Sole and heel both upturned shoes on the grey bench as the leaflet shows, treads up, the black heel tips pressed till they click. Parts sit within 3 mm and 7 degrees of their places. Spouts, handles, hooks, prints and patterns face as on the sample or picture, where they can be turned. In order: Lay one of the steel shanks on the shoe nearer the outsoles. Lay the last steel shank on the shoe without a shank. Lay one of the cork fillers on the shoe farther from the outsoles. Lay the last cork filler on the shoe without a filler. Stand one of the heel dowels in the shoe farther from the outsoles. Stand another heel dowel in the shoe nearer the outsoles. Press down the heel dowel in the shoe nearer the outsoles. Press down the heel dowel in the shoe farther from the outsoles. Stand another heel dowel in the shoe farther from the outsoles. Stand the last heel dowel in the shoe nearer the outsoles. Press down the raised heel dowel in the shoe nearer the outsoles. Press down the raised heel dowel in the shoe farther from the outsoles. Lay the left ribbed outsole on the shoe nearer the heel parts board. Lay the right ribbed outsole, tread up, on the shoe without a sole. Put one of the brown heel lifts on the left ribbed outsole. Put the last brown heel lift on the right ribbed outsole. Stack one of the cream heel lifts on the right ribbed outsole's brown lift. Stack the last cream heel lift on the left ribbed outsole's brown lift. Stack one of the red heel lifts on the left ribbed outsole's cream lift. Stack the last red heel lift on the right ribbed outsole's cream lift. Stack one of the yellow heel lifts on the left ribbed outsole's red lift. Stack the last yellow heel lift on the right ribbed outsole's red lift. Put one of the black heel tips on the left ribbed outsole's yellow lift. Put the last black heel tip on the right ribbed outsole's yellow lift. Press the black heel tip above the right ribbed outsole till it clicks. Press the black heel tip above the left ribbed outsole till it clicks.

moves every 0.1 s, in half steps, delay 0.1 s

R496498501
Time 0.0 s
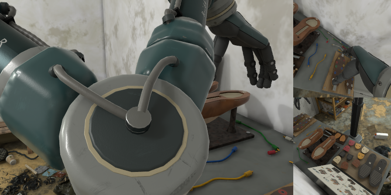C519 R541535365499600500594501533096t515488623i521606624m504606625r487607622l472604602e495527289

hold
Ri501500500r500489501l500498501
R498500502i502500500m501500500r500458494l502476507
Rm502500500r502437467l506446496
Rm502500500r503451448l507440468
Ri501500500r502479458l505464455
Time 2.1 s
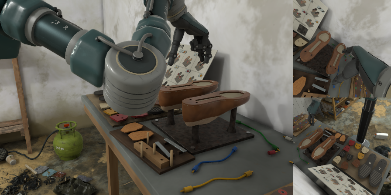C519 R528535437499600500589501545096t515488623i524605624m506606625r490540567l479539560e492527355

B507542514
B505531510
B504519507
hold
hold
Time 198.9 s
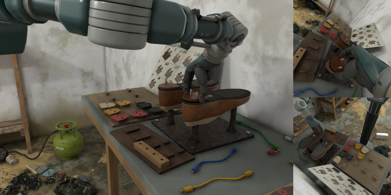C519 R536562427499600499467500594059t514509625i525582626m506584626r490542558l478541553e487502352

Rt501505500i499498500
Rt500502500i500499500m500499500
Rt500499500i500501500m500501500
Rt500499500m500502500
Rt500498500i500502500m500502500
Rt500497500i500503500m500503500
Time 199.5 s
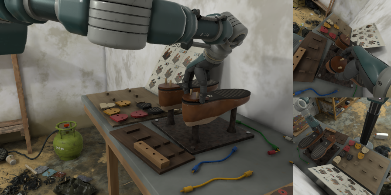C519 R536562427499600499467500594061t514508625i524583626m506586626r490542558l478541553e487502352

Rt500495500i500506500m500505500r500500501l500500501
Rt500497500i500506500m500503500r500499504
Rr500499504l501497503
Rr500500504l501498504
R498496500i499500500r500500503
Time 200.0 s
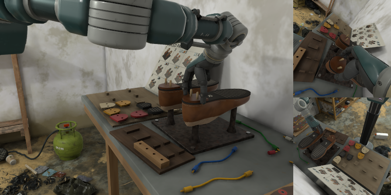C519 R536562427499600499467500594071t514504625i524590626m506590626r490541562l479539555e487502352

R498490500t501500500l500500502
R496484503r500500502l500500502
R496480501
R496482501r500499501
R496488501r500499501
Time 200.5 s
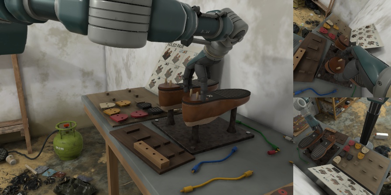C519 R536559427499600499467500594071t515504625i523590626m506590626r490541565l479539559e487501352

hold
hold
hold
R498488500t500499500i500501500
R496476503t500504500i500499500m500497499
R487456508t500501500m500498500
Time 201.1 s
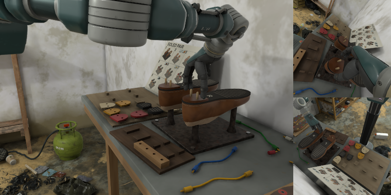C519 R536557427499600499467500594071t515504625i523590626m506590626r490540566l479539559e487501352

R475444521t500501500i500499500m500499500
R453452543t500508500i500496500m500495500r500500498l500500499e502482500
R430470567t500499500i500501500m500499500r500500501l500500501e502486502
R416494579t500506500i500497500m500497500r500500499l501500500
R413510582t500497500i500500499m500502500r500500501l500500501
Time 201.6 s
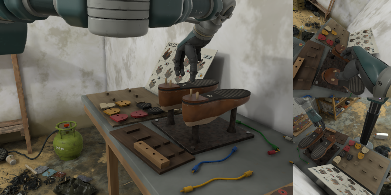C519 R527546435499600499467500594062t515509625i523588626m506585626r490540565l478539559e487497352

R413522582500502500500i500499500
R413528582
R414532580e521508537
R416534579
R416538579502502500500
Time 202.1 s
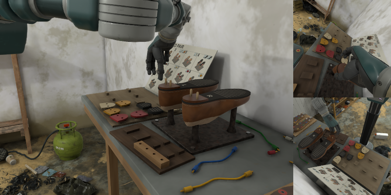C519 R505552457499600499468501595066t515506625i523587626m506587625r490540566l478539560e491500358

R416542577
R418544577
R418546577
R420548577e518530578
R421550574500502500500e514530581
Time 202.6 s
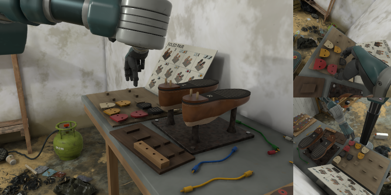C519 R482565479499600499469500595066t515506625i523587626m506587625r490540566l478539560e498508379

R421554574e508536584
R423556572
R425560570
R432564564502502498500
R446562550
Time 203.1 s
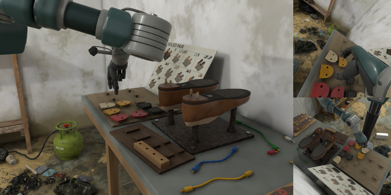C519 R464578497499600499469500595066t515506625i523587626m506587625r490540566l478539560e498517398

R461556535
R479544520
R491530508
R496514501
R498504500500500500500
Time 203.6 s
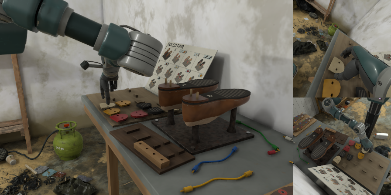C519 R455591505500600500470500595066t515506625i523587626m506587625r490540566l478539560e494527408

R498500500
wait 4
R498500500
hold
hold
R498510500
R498522500
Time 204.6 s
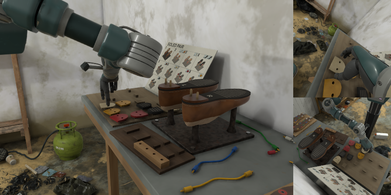C519 R455593505500600500470500595066t515506625i523587626m506587625r490540566l478539560e494528408

R496528503
R496524503
R496514501
hold
R496500501
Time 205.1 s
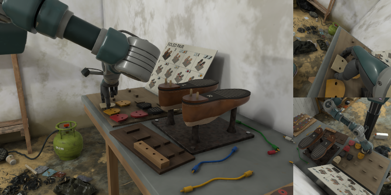C519 R455598505500600500470500595066t515506625i523587626m506587625r490540566l478539560e492530408

R498500500
Rt500501500i500499500m500497500
Rt500503500i500497500m500495500
Rm500495500
Ri500496500m500495500
Rt500503500i500496500m500495500
Ri500496500m500495500
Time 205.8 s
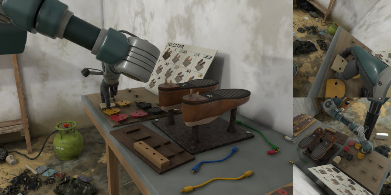C519 R455598505500600500470500595059t515509625i523584626m506582626r490540566l478539560e492530408

Rt500498500i500496500m501500500
Ri500500499m500499500
Rt500504499i500499499m500497499r500500499l501500499
Rt500508500i500499500m500496499r500500497l501500497
Ri500497500m500496499
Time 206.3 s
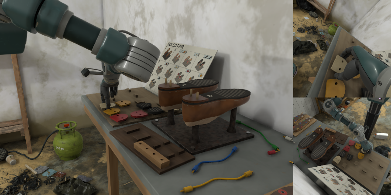C519 R455598505500600500470500595057t515508624i523581625m506579625r490540566l479539559e492530408

Ri500496500m500495499r500500497l501500497
R498498500r500500497
R498490500r500500497l500500498
R498478500500502500500l500500498
R500456498500508500500
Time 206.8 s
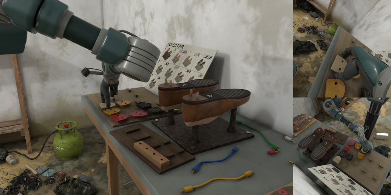C519 R455596505499600500470500595056t515508625i524580625m506578625r490540561l479539555e493529407

R507436493500516500500r500501498l500501499e514472487
R519418480500532500500
R531408466500548500500
R543414454500558500500r499501499l500501499
R550424447500562500500
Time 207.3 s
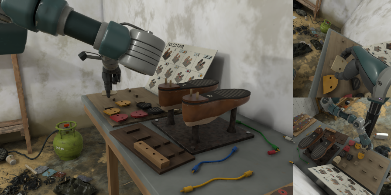C519 R459579501499600500492500600056t515508625i524580625m506578625r490541559l479540553e496524401

R554438446498566500500
R554448446498566500500
R554456446498566498500e502484467
R552462446498566498500e502484475
R552466448500566500500e500488478
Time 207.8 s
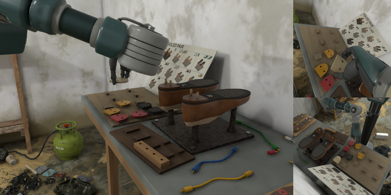C519 R475562485499600501554500584056t515508625i524580625m506578625r490541558l478541553e496520388

R552470448500566500500e501490480
R552472448498566500500
R552474448498566498500
R552476448498566498500
R552478446498566500500
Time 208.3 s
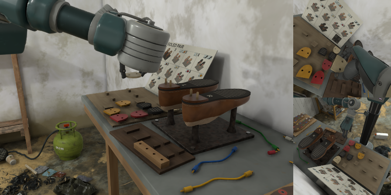C519 R488555473500600501590500544056t515508625i524580625m506578625r490541558l478541553e496518384

R554480446498566500500e505478493
R554484446498566500500e512452488
R556482446498564500500e513436483
R555484444498566500500e511434482
R559484441498566500500e507434483
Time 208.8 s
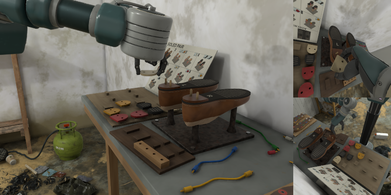C519 R505549457500600501598500480056t515508625i524580625m506578625r490541558l478541553e499506381

R560486439498566500500e503438483
R564488436500566500500e500438478
R569492431500564500500e498442476
R575496426498562500500
R573504427498558500500
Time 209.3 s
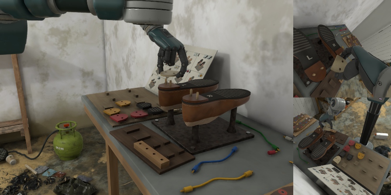C519 R521547441500600500573500432056t515508625i524580625m506578625r490541558l478541553e499494376

R560518439500546500500
R545528456500532498500
R523528478500516498500
R505524493
R498514500
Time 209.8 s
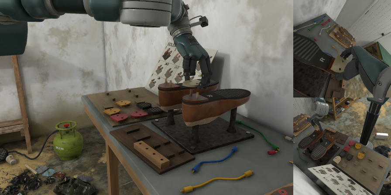C519 R536552427500600500544500410056t515508625i524580625m506578625r490541558l478541553e498496372

R496504501
hold
hold
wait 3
R499504496
R499508492e499492496
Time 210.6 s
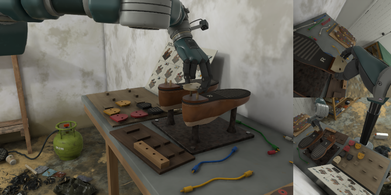C519 R536554427500600500544500410056t515508625i524580625m506578625r490541558l478541553e497497372

R499508492e500490498
R498504498e500490498
R496508501e500494500
R496510501
hold
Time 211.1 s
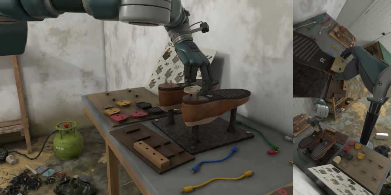C519 R536556426500600500544500410056t515508625i524580625m506578625r490541558l478541553e497495372

Rt501507500m500497500r500501500
hold
hold
hold
R498506500
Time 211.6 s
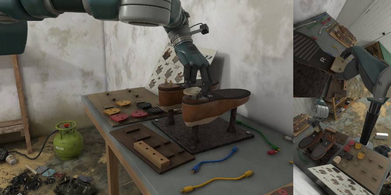C519 R536557426500600500544500410056t516508625i524580625m506578626r490542558l478541553e497495372

R498514500
R496518501e500502502
R496514501e500500502
R496508501e503500504
hold
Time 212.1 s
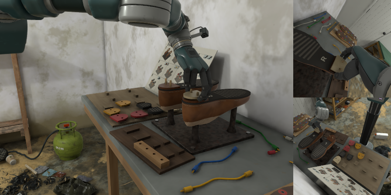C519 R536560425500600500544500410056t516508625i524580625m506578626r490542558l478541553e498495372

hold
hold
R498500500t500505500i500498500m500498500
Rt500502500i500499500m500499500
Rt500499500i500501500m500501500
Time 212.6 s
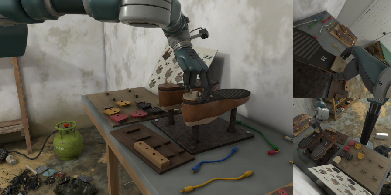C519 R536560426500600500544500410056t516508625i524580625m506578626r490542558l478541553e498495372

Rt500499500m500501500
Rt500498500i500502500m500502500
Rt500498500i500503500m500503500
Rt500496500i500505500m500504500
Rt500495500
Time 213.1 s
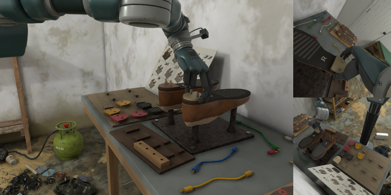C519 R536560425500600500544500410061t516506625i524582625m506581626r490542558l478541553e498495372

Rt500497500i500502500
Rt500500499i500503500m500506500r500500502l500498502
Rt500502500i500503500l500499504
Rt500503500m500504499r500497504
Rr500498504l500500503
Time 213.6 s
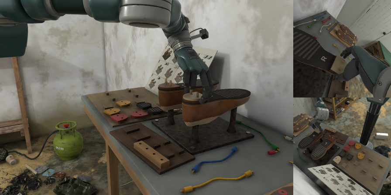C519 R536561425500600500544500410070t516503624i524588625m506588626r490542560l478540555e498495372

hold
R496496503r500500502l501500502
R496486503r500500502
R497476505r500500502l501500501
R494464521
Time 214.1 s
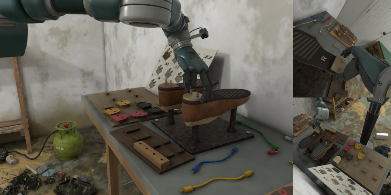C519 R536560426500600500544500410069t516505625i524588625m506589625r490540564l478540558e498495372

R487456545l500499501
R481460578t499500500
R475470604
R471480617498502500500
R474488618
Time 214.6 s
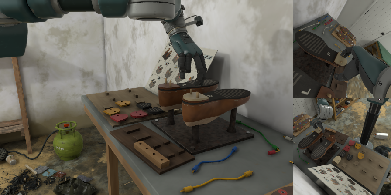C519 R532550444500600500544500410069t515505625i524588625m506589625r490540566l478539560e502493391

R474496620500502500500
R474502620502502500500
R474512620
R476522618502502500500
R477536614
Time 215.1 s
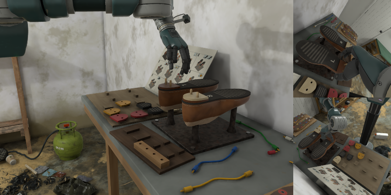C519 R527550472500600499542500409069t515505625i524588625m506589625r490540566l478539560e500493416

R480552605500502500500
R485574588e449486616
R491594568e445500603
R504600536503502495500e460556560
R503614506e475606519
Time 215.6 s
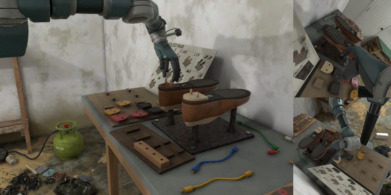C519 R523566498500600499541499409069t515505625i524588625m506589625r490540566l478539560e489496445

R509602482e485598496
R510582474500502500500e486568492
R505554481e487542498
R499534492e486532502
R498516498e489516504
